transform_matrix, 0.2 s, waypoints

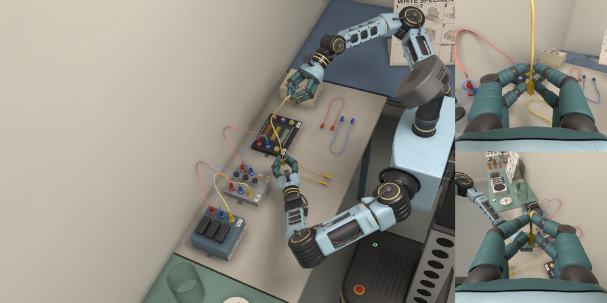R 482 -32 409, 31 85 -43, 94 -34 -1, 1, tips 19 -9 131, 19 8 132, -19 12 130, -19 -12 130. L 505 39 126, 56 -83 3, -83 -56 7, 10, tips 19 12 131, 19 -14 131, -19 -14 131, -19 12 132. Base. Camera -4 1067 1615, 38 -51 -77, -88 -45 -13
right matrix: 0.152 0.940 0.306 0.482 0.401 -0.342 0.850 -0.032 0.903 -0.007 -0.429 0.409; gripper: 0.001; thumb: 0.019 -0.009 0.131; index: 0.019 0.008 0.132; middle: -0.019 0.012 0.130; ring: -0.019 -0.012 0.130
left matrix: 0.043 -0.826 0.563 0.505 0.064 -0.560 -0.826 0.039 0.997 0.072 0.029 0.126; gripper: 0.010; thumb: 0.019 0.012 0.131; index: 0.019 -0.014 0.131; middle: -0.019 -0.014 0.131; ring: -0.019 0.012 0.132
base: 0.000 0.000 0.000

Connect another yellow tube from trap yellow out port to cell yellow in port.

right matrix: 0.152 0.940 0.306 0.482 0.400 -0.342 0.850 -0.032 0.904 -0.007 -0.428 0.409; gripper: 0.000; thumb: 0.019 0.006 0.125; index: 0.019 -0.014 0.120; middle: -0.019 -0.005 0.122; ring: -0.019 0.004 0.122
left gripper: 0.002; thumb: 0.019 0.007 0.131; index: 0.019 -0.010 0.131; middle: -0.019 -0.014 0.130; ring: -0.019 0.012 0.131
